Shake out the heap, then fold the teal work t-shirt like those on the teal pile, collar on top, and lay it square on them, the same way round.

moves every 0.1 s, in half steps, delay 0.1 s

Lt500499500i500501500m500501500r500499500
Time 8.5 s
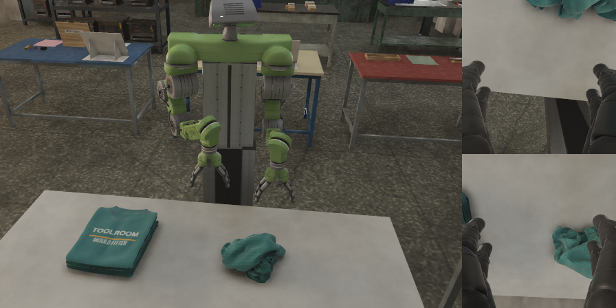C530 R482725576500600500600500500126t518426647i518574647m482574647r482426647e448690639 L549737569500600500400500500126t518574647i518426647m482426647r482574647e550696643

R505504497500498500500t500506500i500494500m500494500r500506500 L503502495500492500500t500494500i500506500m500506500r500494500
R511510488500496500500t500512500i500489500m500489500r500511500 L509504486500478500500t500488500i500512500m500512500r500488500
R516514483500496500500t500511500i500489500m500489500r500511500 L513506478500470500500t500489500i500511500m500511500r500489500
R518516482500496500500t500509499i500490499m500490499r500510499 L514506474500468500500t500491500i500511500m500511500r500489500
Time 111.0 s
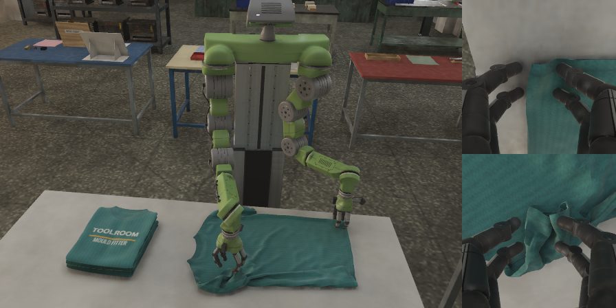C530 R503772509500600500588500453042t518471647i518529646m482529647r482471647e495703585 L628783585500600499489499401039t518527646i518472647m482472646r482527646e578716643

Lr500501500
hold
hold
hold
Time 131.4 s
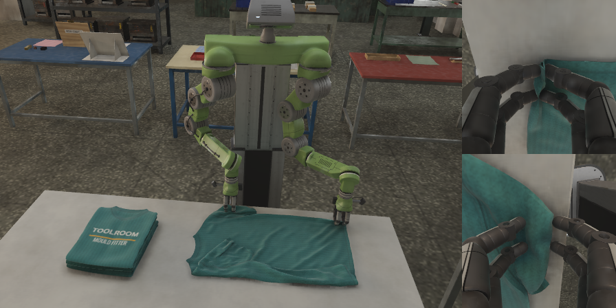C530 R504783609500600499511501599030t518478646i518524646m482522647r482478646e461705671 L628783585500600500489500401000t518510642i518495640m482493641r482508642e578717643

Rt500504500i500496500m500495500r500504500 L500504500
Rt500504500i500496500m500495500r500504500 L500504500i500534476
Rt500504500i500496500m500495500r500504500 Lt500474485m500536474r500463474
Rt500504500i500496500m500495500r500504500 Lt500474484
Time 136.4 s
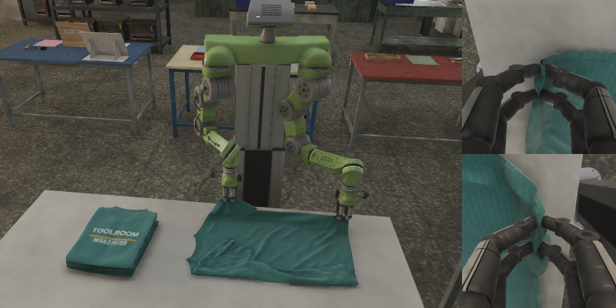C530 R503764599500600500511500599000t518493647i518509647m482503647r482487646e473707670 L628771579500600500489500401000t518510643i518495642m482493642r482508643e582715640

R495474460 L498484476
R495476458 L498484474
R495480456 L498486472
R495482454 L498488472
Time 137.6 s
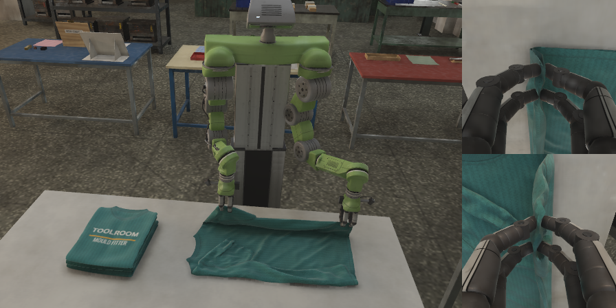C530 R499754570500600501511499599000t518493647i518509647m482503647r482487646e487711643 L626765561500600500489500401000t518510643i518495642m482493642r482508643e590714628

R495508454 L496504472
R495510454 L496506474
R495512456 L496508474
R495516460 L496508474
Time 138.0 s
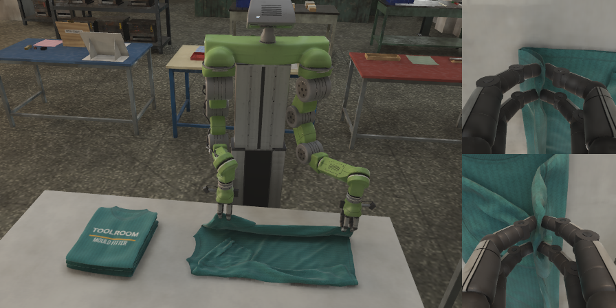C530 R498756560500600501511499599000t518493647i518509647m482503647r482487646e489712633 L626766555500600500489500401000t518510643i518495642m482493642r482508643e592715623

R495518462 L496510478
R495520464 L496510480
R497522466 L496512480
R496524470 L496516482
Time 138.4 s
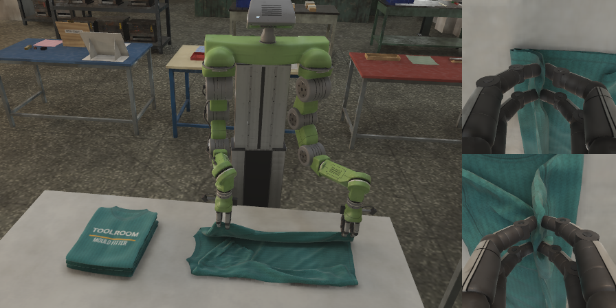C530 R497760551500600501511499599000t518493647i518509647m482503647r482487646e490714625 L625769549500600500489500401000t518510643i518495642m482493642r482508643e594715619

R496528472 L498516484
R496530476 L498516486
R496530480 L498516488
R496530482 L498518490
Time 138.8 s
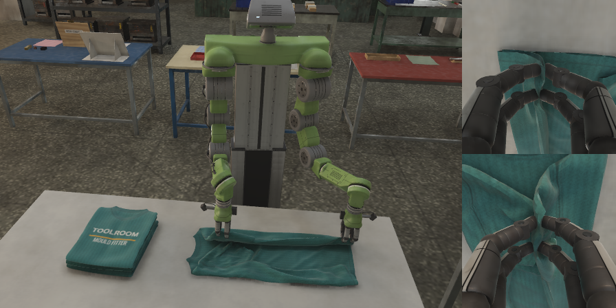C530 R496766544500600501511499599000t518493647i518509647m482503647r482487646e490716620 L625772545500600500489500401000t518510643i518495642m482493642r482508643e595716616

R496532486 L498520492
R498532490 L498520494
R498534494 L498520496
R498532496 L500518500
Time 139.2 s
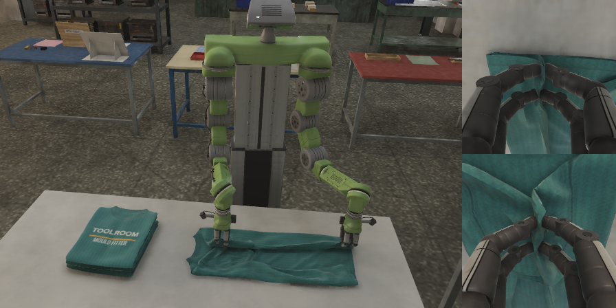C530 R496773541500600501511499599000t518493647i518509647m482503647r482487646e490717617 L624777543500600500489500401000t518510643i518495642m482493642r482508643e595716614

R500520500 L500510500
hold
hold
hold
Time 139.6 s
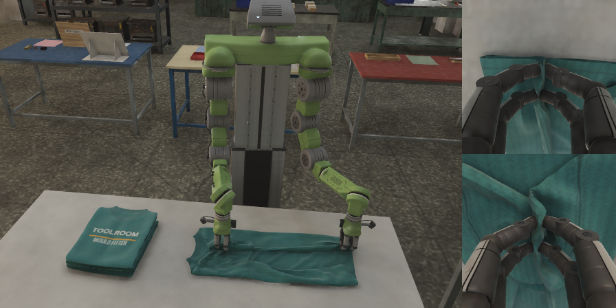C530 R496778540500600501511499599000t518493647i518509647m482503647r482487646e490718617 L624780543500600500489500401000t518510643i518495642m482493642r482508643e595717614

hold
hold
R498498502
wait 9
R500502504t500532478i500457467m500460466r500542472 L500502502t500477486i500531479m500533478r500467478
R500506504t500511491i500480487m500484487r500521489 L500504502t500493496i500510494m500512493r500487493
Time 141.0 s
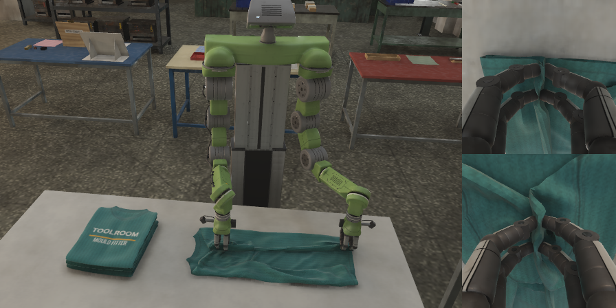C530 R496778540500600500511500599000t518493647i518509647m482503647r482487646e490718617 L624779543500600500489500401000t518510643i518495642m482493642r482508643e595717614

R500508504t500487498i500509498m500515498r500494499 L500506502t500512502i500485503m500487502r500512502
R498506504t500479500i500519500m500524500r500485501 L498506502t500518503i500477505m500479504r500520504
Rt500478501i500523501m500526500r500480502 Lt500520503i500474504m500476504r500523504
Rt500488501i500515501m500517501r500487502 Lt500510501i500486502m500486502r500513502
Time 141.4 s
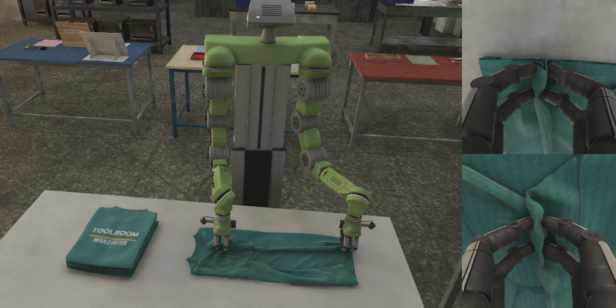C530 R496779541500600500511500599017t518482646i518515645m482514645r482483645e490718618 L625781543500600500489500401019t518520645i518485645m482484644r482516645e595717614

R500500502t500498500i500505500m500506500r500496500 Lt500502500i500496500m500496500r500504500
Rm500500501 L500498502
Ri500499500r500501500 Lt500497500i500506499m500506499r500494499
Rm500499500 Lt500492498i500513497m500513497r500487497
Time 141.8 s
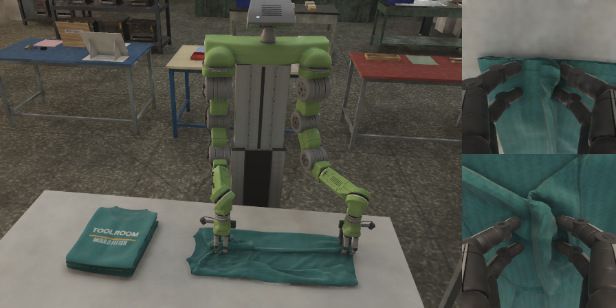C530 R496779541500600500511500599041t518471647i518529646m482529646r482471646e490718618 L624781543500600500489500401042t518529646i518471646m482471646r482528646e595717614

Lt500488497i500518495m500518495r500482495
Lt500492498i500511497m500511497r500489497
Lt500497500i500503500m500503500r500496500
Lt500500501i500498502m500498502r500501502
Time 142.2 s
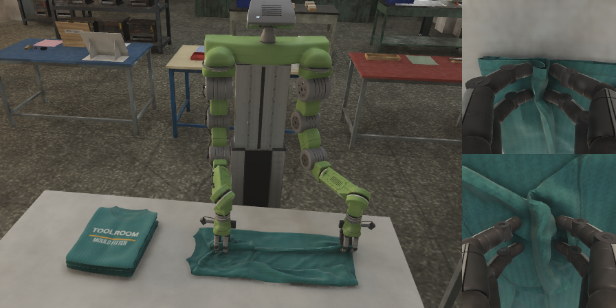C530 R496779541500600500511500599040t518472647i518528646m482528646r482472646e490718618 L624781543500600500489500401016t518518644i518487642m482487642r482513643e595717614

Li500497502m500497502r500503502
Lt500501501i500497502m500497502
Lr500502501
Li500498501m500498501r500502501
Lr500502501
Lt500501501
R500498498 L500498500i500499501m500499501
R498494488 L498494494t500504501i500495501m500495501r500505501
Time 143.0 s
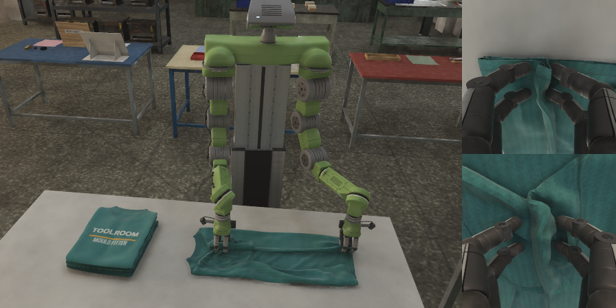C530 R496779541500600500511500599040t518472647i518528646m482528646r482472646e490718618 L624781543500600500489500401022t518520646i518483646m482483645r482517646e595717614

R496492478 L496492488t500509500i500489501m500489501r500512501
R496492474 L496490484t500512500i500486500m500486500r500515500
R494492472 L498490484i500489500m500489500r500512500
R494492470 L498488482
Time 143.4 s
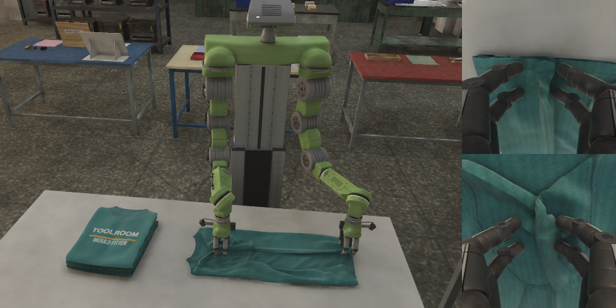C530 R495778536500600501511499599040t518472647i518528646m482528646r482472646e491718613 L624779540500600500489500401043t518530646i518471647m482471646r482529646e596717612

R492492468 L498488482
R492492470 L498488484
R494492476 L498488490
R494490482 L498484494
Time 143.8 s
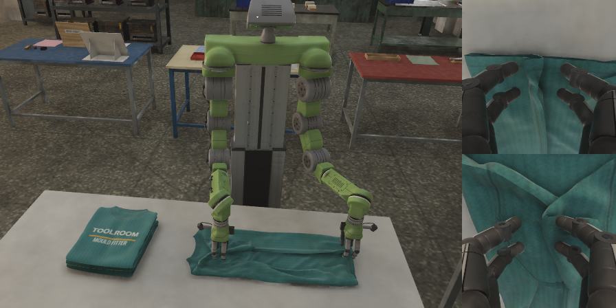C530 R494777529500600501511499599040t518472647i518528646m482528646r482472646e491716607 L624777536500600500489500401050t518533646i518467647m482467646r482533646e597715609

R496484486 L498480498
R496478490 L500474500
R496470492 L500472502
R498466494 L500470502
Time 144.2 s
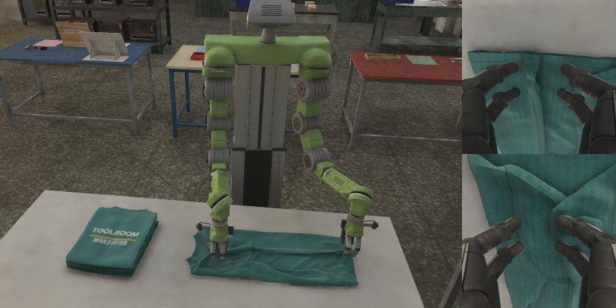C530 R493773526500600500511500599040t518472647i518528646m482528646r482472646e490715603 L624773535500600500489500401050t518533646i518467647m482467646r482533646e597714608

R498464496 L498472504
R498468498 L498472502
R498470500 L498474504
R498472502e500498492 L494476506
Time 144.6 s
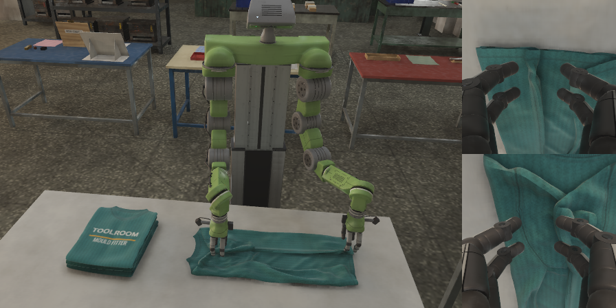C530 R493766525500600500511500599040t518472647i518528646m482528646r482472646e490713602 L623767535500600500489500401050t518533646i518467647m482467646r482533646e597713608

R496474502e500500492 L490478510
R496474502 L486480512
R498474502 L482480516
R498476502 L476482520
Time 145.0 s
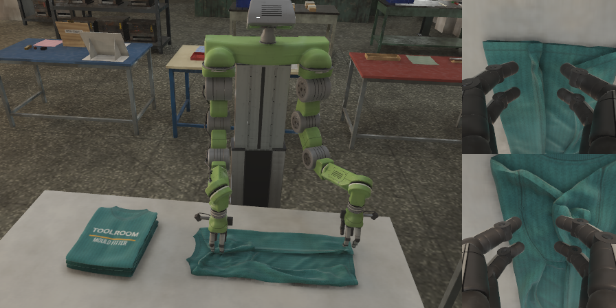C530 R492761525500600500511500599040t518472647i518528646m482528646r482472646e490712601 L621763537500600500489500401050t518533646i518467647m482467646r482533646e596713609

R498476504 L474482520
R496478506 L472482522
R498480504 L474484522
R498488502 L484492516
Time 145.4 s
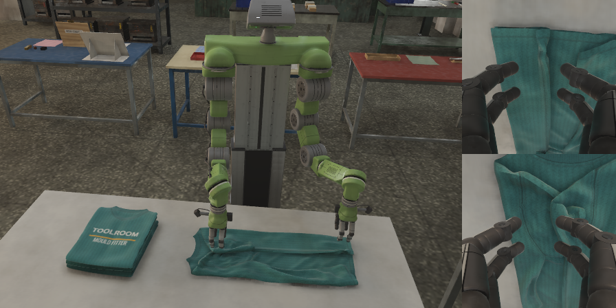C530 R492756525500600500511500599040t518472647i518528646m482528646r482472646e490711601 L616759541500600500489500401050t518533646i518467647m482467646r482533646e594712613

L494498506
hold
hold
R506504518t500503500i500497500m500497500r500503500
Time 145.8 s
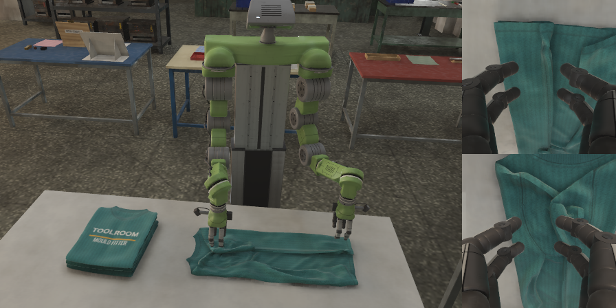C530 R492755525500600500511500599040t518472647i518528646m482528646r482472646e490710600 L614759542500600500489500401050t518533646i518467647m482467646r482533646e593712615

R511510534t500506498i500492498m500492498r500508498
R513514540t500502500i500499500m500498500r500502500
R513516538t500505499i500493498m500493498r500507498
R513518534t500511497i500484495m500484495r500516495
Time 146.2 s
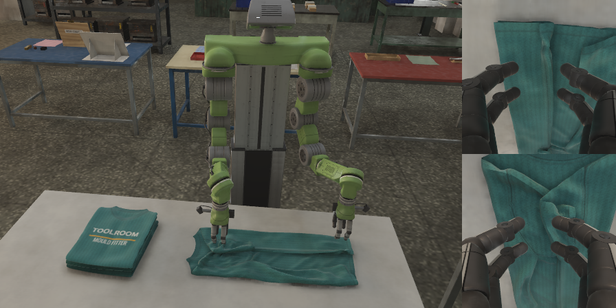C530 R494758531500600500511500599032t518476646i518524646m482523646r482477646e491712606 L614759542500600500489500401050t518533646i518467647m482467646r482533646e593712615

R512520532t500499501i500502501m500502501r500498501
R510522530
R510522528
R510522526i500504501
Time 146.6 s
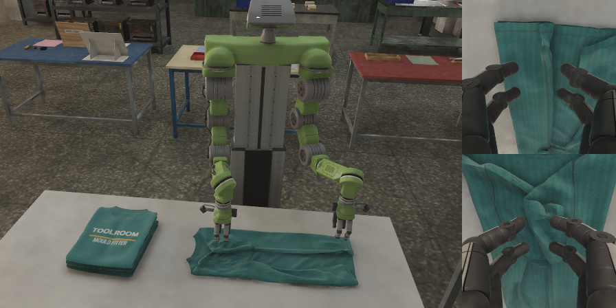C530 R497762538500600500511500599030t518477647i518523646m482522646r482478646e491715612 L614759542500600500489500401050t518533646i518467647m482467646r482533646e593712615

R508524526t500499500
R508526524
R508526522
R506528520
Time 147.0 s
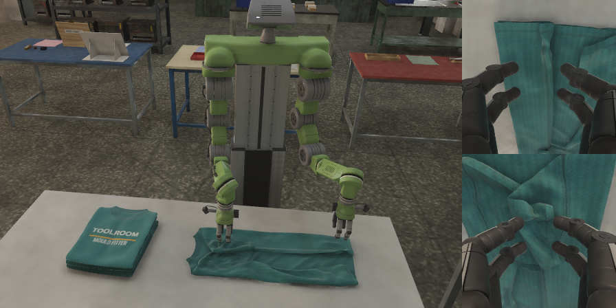C530 R499767543500600500511500599034t518475647i518525646m482525647r482475646e491717618 L614759542500600500489500401050t518533646i518467647m482467646r482533646e593712615

R506530520
R504532516
R504536512
R502536506
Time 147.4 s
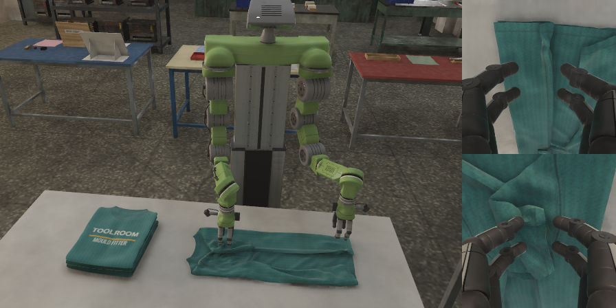C530 R500774546500600501511500599034t518475647i518525646m482525647r482475646e490719622 L614759542500600500489500401050t518533646i518467647m482467646r482533646e593712615

R500534504
R500520504
R500506502
hold
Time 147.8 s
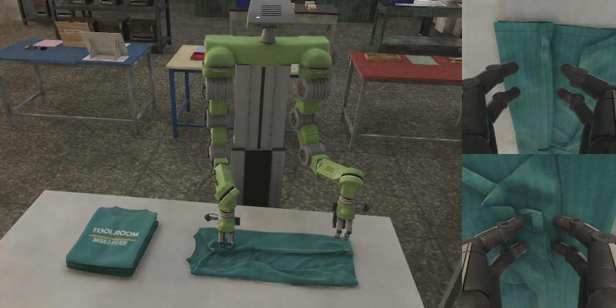C530 R500780546500600501511499599034t518475647i518525646m482525647r482475646e490720623 L614759542500600500489500401050t518533646i518467647m482467646r482533646e593712615

hold
R498496502t500503500i500498500m500497500r500503500
R498494502t500505500i500495500m500495500r500505500
R500494502t500505500
Rt500505500i500495500m500495500r500505500
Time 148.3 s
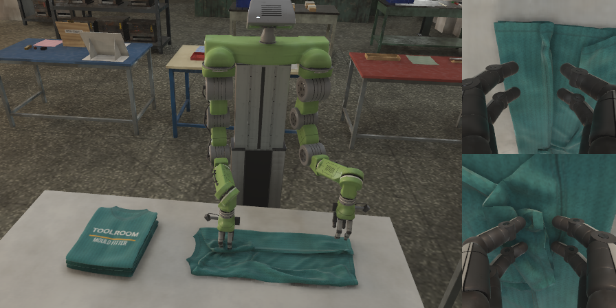C530 R500780547500600500511500599029t518478647i518523646m482522647r482477647e490720623 L614759542500600500489500401050t518533646i518467647m482467646r482533646e593712615

Rt500505500i500495500m500495500r500505500
Rt500505500i500495500m500495500r500505500
Rt500505500i500495500m500495500r500505500
Rt500505500i500495500m500495500r500505500
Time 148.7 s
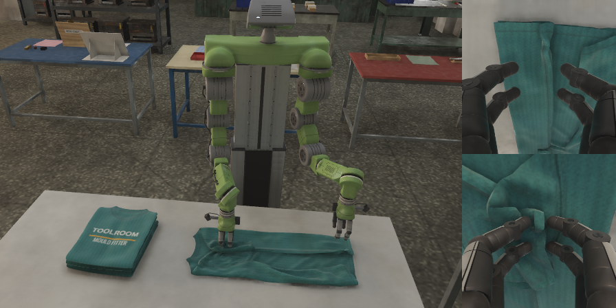C530 R500779547500600500511500599017t518484647i518517647m482517647r482483647e490720623 L614759542500600500489500401050t518533646i518467647m482467646r482533646e593712615

Rt500505500i500495500m500495500r500505500
Rt500505500i500495500m500495500r500505500
Rt500505500i500495500m500495500r500505500
Rt500505500i500495500m500495500r500505500
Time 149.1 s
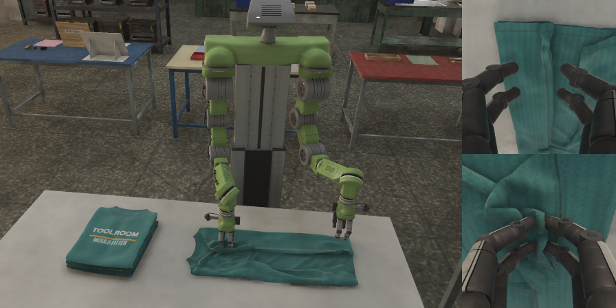C530 R500779547500600500511500599005t518490647i518511647m482511647r482489647e490720623 L614759542500600500489500401050t518533646i518467647m482467646r482533646e593712615

Rt500505500i500495500m500494500r500505500
Rt500506500i500494500m500494500r500506500
Rt500507499i500493499m500493499r500507499
Rt500504498i500497498m500492498r500509498
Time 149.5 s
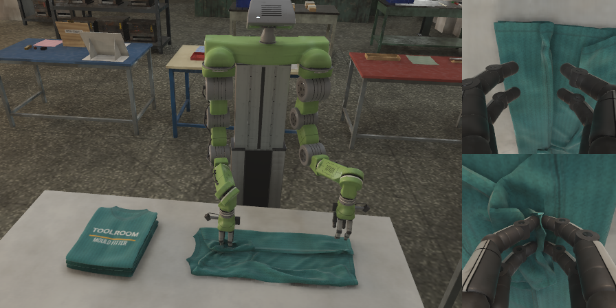C530 R500779547500600500511500599000t518493648i518509648m482508648r482491648e490720623 L614759542500600500489500401050t518533646i518467647m482467646r482533646e593712615

Rt500518491i500476488m500476488r500523488
Rt500530481i500460473m500460472r500540472
Rt500538471i500449457m500449455r500550455
Rr500550456
Rt500536473i500452459r500549457
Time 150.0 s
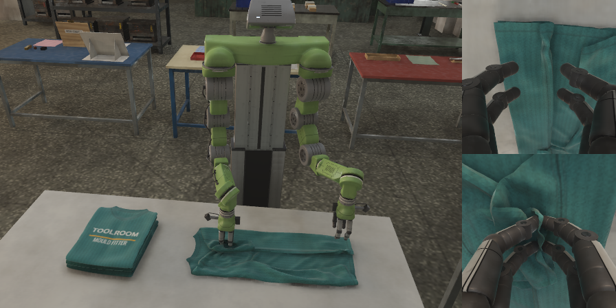C530 R500779547500600501511500599000t518496647i518507647m482508649r482493648e490720623 L614759542500600500489500401050t518533646i518467647m482467646r482533646e593712615

Rm500450456
hold
R500496500
R500484496
R500474492
R500472488
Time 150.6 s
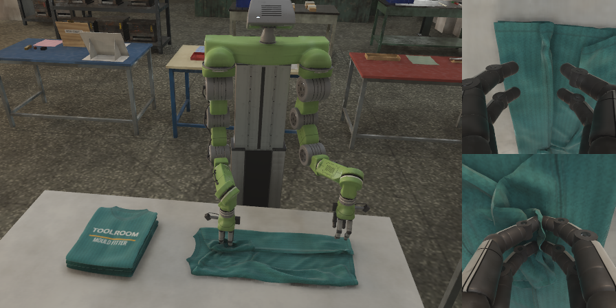C530 R500778546500600501511499599000t518497647i518507647m482508648r482493648e490720622 L614759542500600500489500401050t518533646i518467647m482467646r482533646e593712615

R500476488
R502480486
R502482482
R502484480
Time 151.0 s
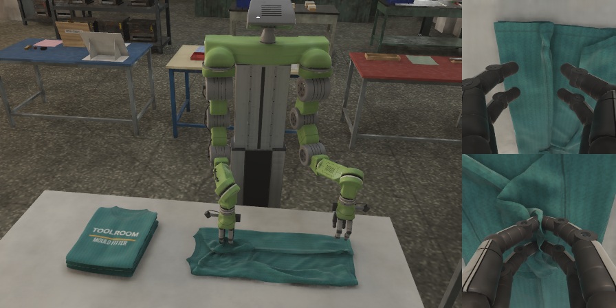C530 R500773543500600500511500599000t518497647i518507647m482508648r482493648e491719619 L614759542500600500489500401050t518533646i518467647m482467646r482533646e593712615

R502486478
R502486474
R502490478
R500494488
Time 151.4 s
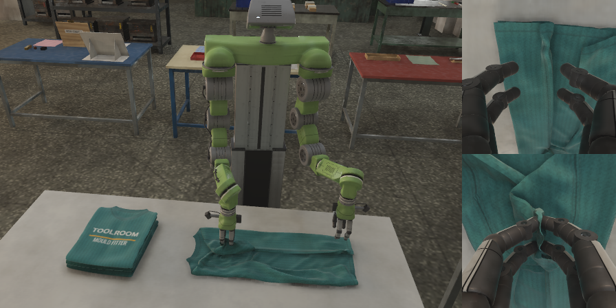C530 R501770538500600501511499599000t518497647i518507647m482508648r482493648e491717614 L614759542500600500489500401050t518533646i518467647m482467646r482533646e593712615

hold
hold
hold
hold
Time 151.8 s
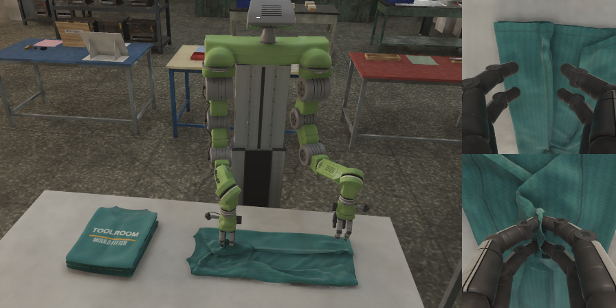C530 R501770537500600501511499599000t518497647i518507647m482508648r482493648e492717612 L614759542500600500489500401050t518533646i518467647m482467646r482533646e593712615

hold
R500500490
R502500480
R502500474
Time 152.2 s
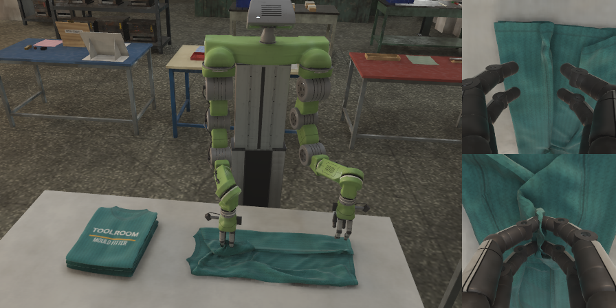C530 R501770535500600500511500599000t518497647i518507647m482508648r482493648e492717611 L614759542500600500489500401050t518533646i518467647m482467646r482533646e593712615

R502502476
R502502478
R502504480
R502504480
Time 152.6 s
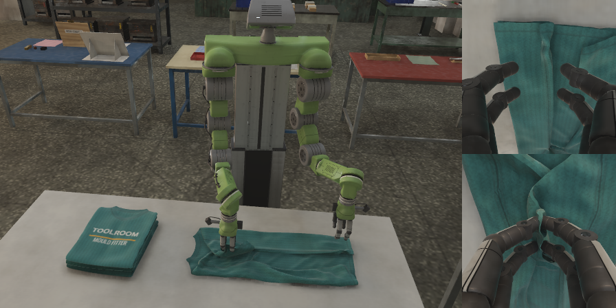C530 R502770530500600501511499599000t518497647i518507647m482508648r482493648e492716606 L614759542500600500489500401050t518533646i518467647m482467646r482533646e593712615

R500506482
R500506482
R500510482
R500514484
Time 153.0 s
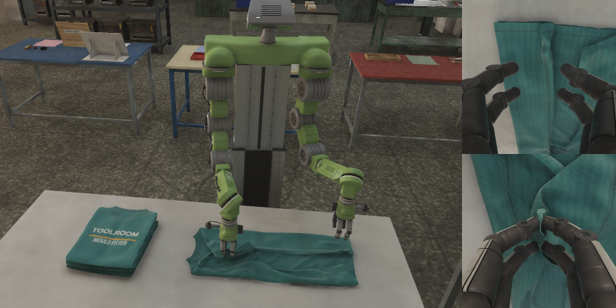C530 R502772525500600501511499599000t518497647i518507647m482508648r482493648e493715602 L614759542500600500489500401050t518533646i518467647m482467646r482533646e593712615

R500516484
R500520486
R500518486
R500512494
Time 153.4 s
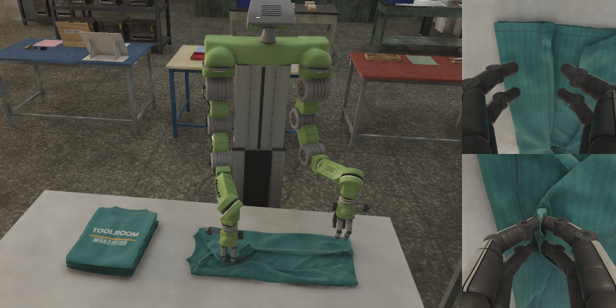C530 R503776522500600501511499599000t518497647i518507647m482508648r482493648e493715598 L614759542500600500489500401050t518533646i518467647m482467646r482533646e593712615

hold
hold
hold
hold
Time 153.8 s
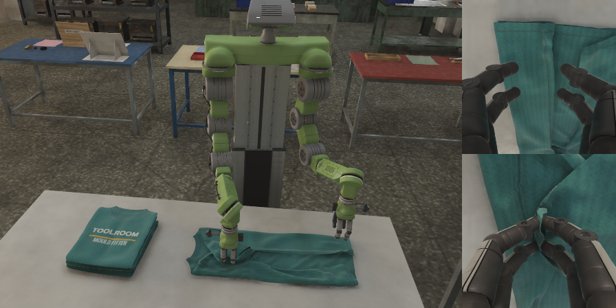C530 R503777521500600501511500599000t518497647i518507647m482508648r482493648e493715597 L614759542500600500489500401050t518533646i518467647m482467646r482533646e593712615

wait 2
R498504506t500535474i500453461m500451458r500548459
R500508510t500521485i500467477m500465474r500534475
R500506510t500495497i500497495m500496493r500503494
Rt500478500i500519500m500518499r500481499
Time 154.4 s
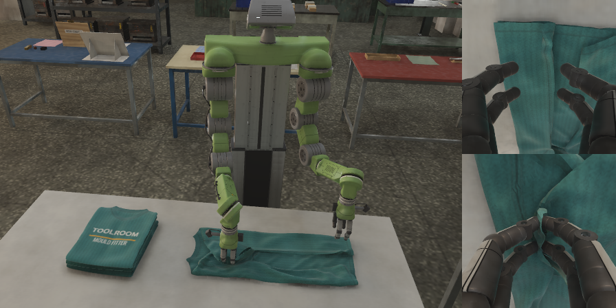C530 R503778522500600501511499599000t518496647i518507647m482508648r482493648e493715598 L614759542500600500489500401050t518533646i518467647m482467646r482533646e593712615

Rt500475501i500524501m500522500r500478500
Rt500480501i500523502m500522501r500478501
Rt500493500i500509500m500509500r500491500
Rt501500500r500498500
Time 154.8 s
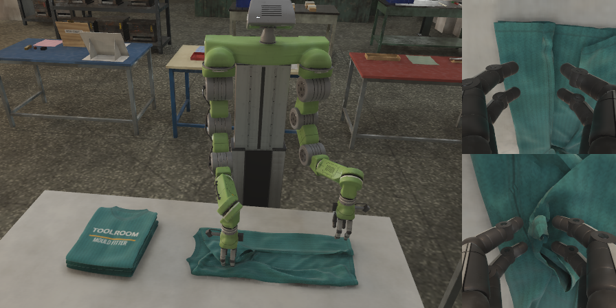C530 R503778522500600500511500599039t518472647i518527647m482527647r482474646e493715599 L614759542500600500489500401050t518533646i518467647m482467646r482533646e593712615

Rt500502500i500499500m500499500
hold
Rm500499500
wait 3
R500494488
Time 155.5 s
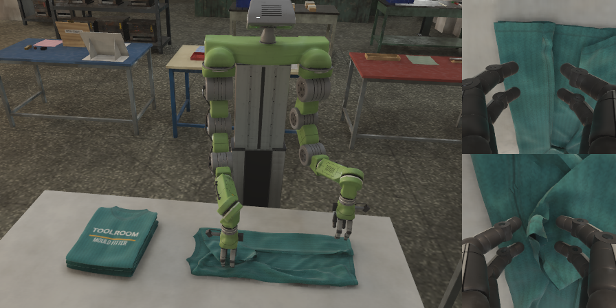C530 R503778522500600500511500599041t518472647i518528646m482528646r482471646e493715599 L614759542500600500489500401050t518533646i518467647m482467646r482533646e593712615

R500490474
R500486468
R500482468
R500478474
